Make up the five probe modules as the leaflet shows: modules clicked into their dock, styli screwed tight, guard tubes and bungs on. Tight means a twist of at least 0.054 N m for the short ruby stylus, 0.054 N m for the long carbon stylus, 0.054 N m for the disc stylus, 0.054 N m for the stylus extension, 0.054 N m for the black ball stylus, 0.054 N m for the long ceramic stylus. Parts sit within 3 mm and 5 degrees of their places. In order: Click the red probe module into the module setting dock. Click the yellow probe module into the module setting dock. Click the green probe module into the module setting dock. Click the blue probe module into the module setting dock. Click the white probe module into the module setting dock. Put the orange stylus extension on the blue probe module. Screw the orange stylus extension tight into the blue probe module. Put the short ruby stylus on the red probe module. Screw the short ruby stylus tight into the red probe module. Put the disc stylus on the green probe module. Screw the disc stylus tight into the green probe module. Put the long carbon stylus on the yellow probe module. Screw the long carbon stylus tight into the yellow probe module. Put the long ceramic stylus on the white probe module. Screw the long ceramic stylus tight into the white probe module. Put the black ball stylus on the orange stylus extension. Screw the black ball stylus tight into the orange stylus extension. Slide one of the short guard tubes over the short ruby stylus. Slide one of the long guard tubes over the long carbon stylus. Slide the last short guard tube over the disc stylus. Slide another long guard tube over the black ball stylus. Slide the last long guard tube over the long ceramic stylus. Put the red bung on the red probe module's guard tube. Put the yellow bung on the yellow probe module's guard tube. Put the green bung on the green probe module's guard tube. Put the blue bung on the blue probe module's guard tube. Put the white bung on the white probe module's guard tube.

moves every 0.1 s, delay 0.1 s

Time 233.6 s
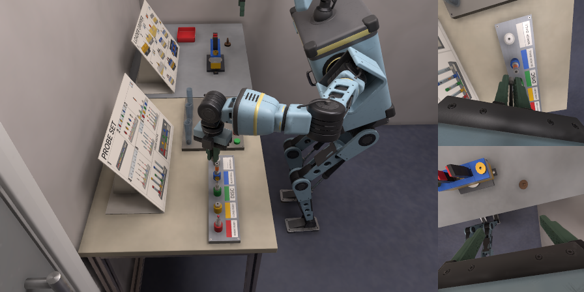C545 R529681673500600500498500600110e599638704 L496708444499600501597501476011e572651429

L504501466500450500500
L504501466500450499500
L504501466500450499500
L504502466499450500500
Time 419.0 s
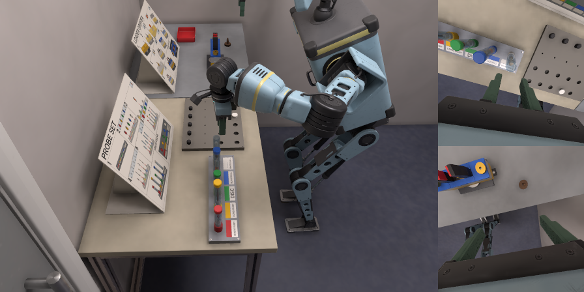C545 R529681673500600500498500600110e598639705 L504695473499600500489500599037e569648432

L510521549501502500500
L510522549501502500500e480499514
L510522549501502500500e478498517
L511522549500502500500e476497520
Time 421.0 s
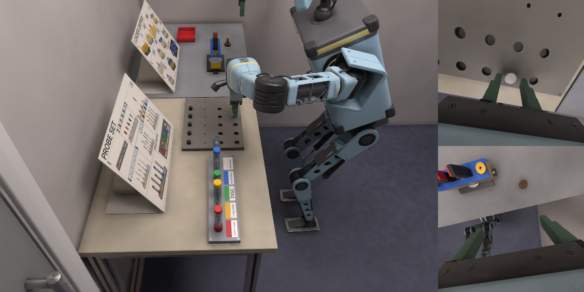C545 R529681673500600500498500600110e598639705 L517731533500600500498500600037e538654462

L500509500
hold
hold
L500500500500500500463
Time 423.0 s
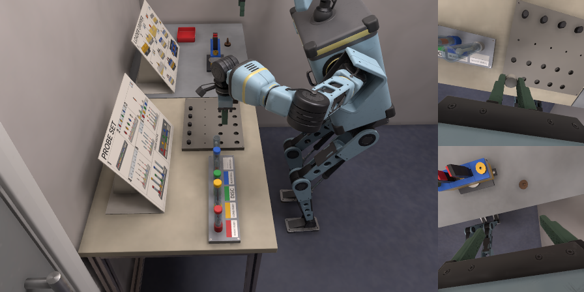C545 R529681673500600500498500600110e598639705 L504701486500600501498499600024e563648435

L486476451
L487479454
L491494467
L495509482
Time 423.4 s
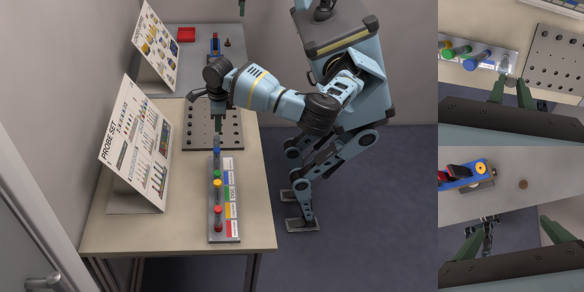C545 R529681673500600500498500600110e598639705 L499694468500600501498499600024e568648432

L498511493
hold
hold
hold
L500503500
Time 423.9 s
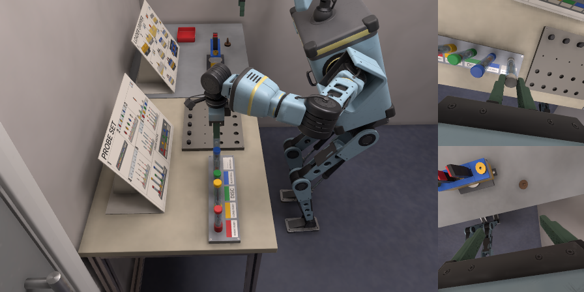C545 R529681673500600500498500600110e598638705 L499696466500600501498499600024e568650432

L500507500
L500509500
L500508500
L500505500
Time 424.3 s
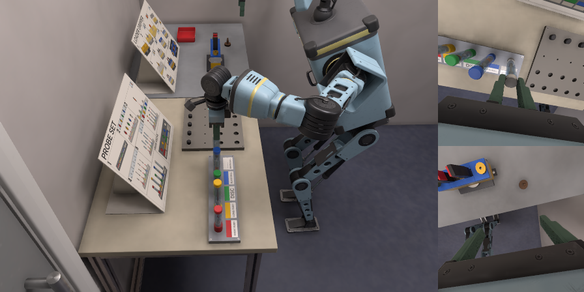C545 R529681673500600500498500600110e598638705 L499699466499600501498499600024e568651431

hold
hold
L500501500500500500514
hold
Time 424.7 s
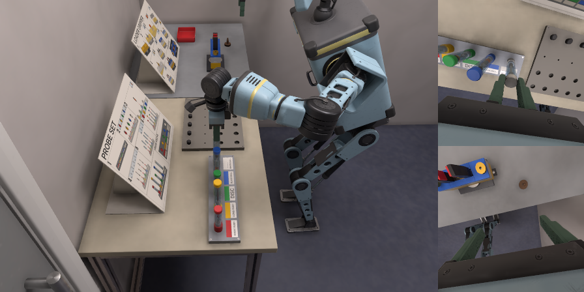C545 R529681673500600500498500600110e598638705 L499700466499600501498499600024e568651431

hold
hold
L500494501
L501484501e501491502
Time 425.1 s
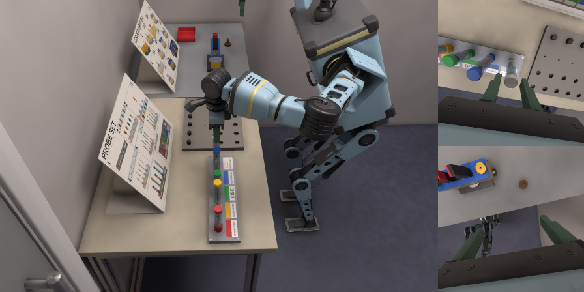C545 R529681673500600500498500600110e598638705 L499699466500600501498499600038e568651431

L509476500500500500512
L523473500
L534478501500499500514
L540485501
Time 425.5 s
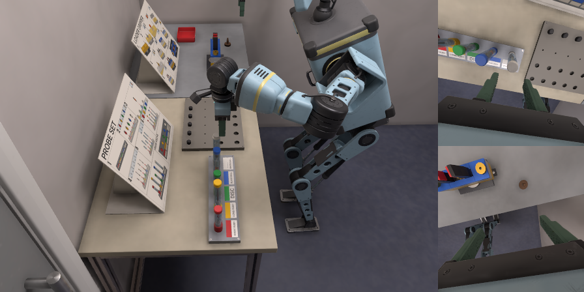C545 R529681673500600500498500600110e598639705 L507689466499600501497499600063e574648429

L537492501500500500507
L528495501
L517498501
L507499500
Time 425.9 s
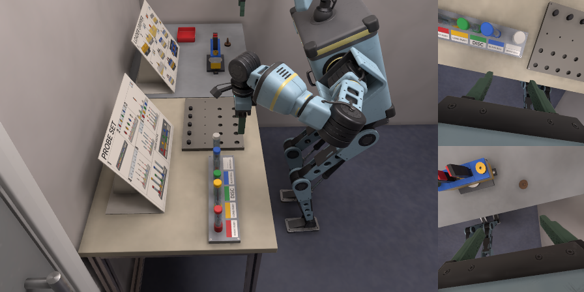C545 R529681673500600500498500600110e598639705 L519687467499600501497499600070e582651425

hold
hold
hold
hold
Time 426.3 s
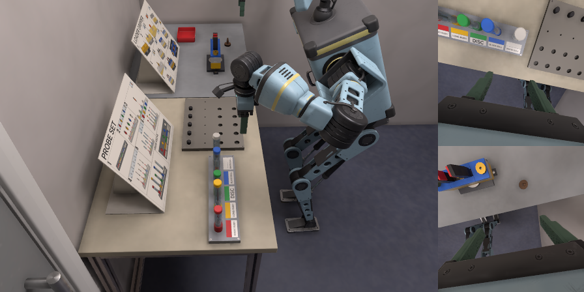C545 R529681673500600500498500600110e598639705 L520687467499600501497499600070e583651424

hold
hold
hold
hold
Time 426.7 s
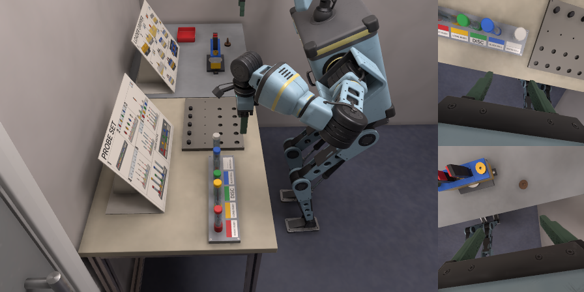C545 R529681673500600500498500600110e598639705 L520687467499600501497499600070e583651425

hold
hold
hold
hold
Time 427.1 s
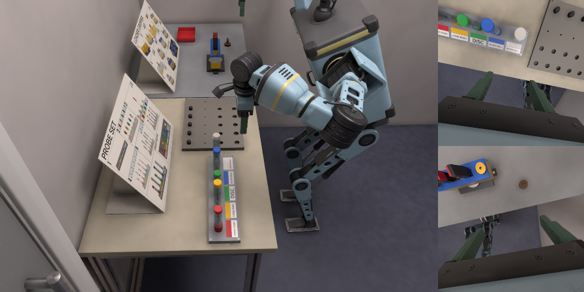C545 R529681673500600500498500600110e598639705 L520687467499600501497499600070e583651425

done
